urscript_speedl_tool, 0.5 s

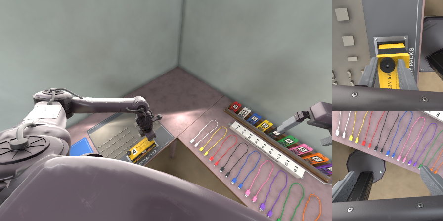R 429 353 156, 0 100 0, 94 0 -34, 110. L -105 704 301, 0 100 0, 55 0 -84, 32. Base. Head 20 54. Camera 1609, 0 81 58, 100 0 0

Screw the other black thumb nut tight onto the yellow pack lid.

speedl(in_tool([0.000, 0.000, 0.000, 0.00, 0.00, 0.00]), a=5) # right
rq_move(0) # right
speedl(in_tool([0.001, 0.000, -0.001, -0.01, 0.01, -1.91]), a=5) # left
rq_move(180) # left
set_base([0.000, 0.000, 0.000])
set_head([0.00, 0.00])
